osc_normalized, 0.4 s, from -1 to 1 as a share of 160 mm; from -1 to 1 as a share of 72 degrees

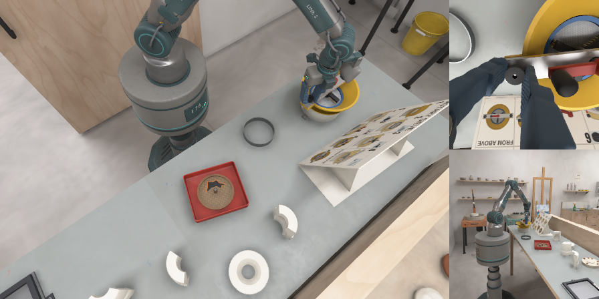R 552 191 147, -1 1 -100, 65 76 0, 26. Base. Camera 640 -478 928, -26 36 -90, 82 58 0

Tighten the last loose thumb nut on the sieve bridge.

[0.027, -0.069, 0.000, 0.006, 0.003, -0.715, 1.00, 0.000, 0.000, 0.000]
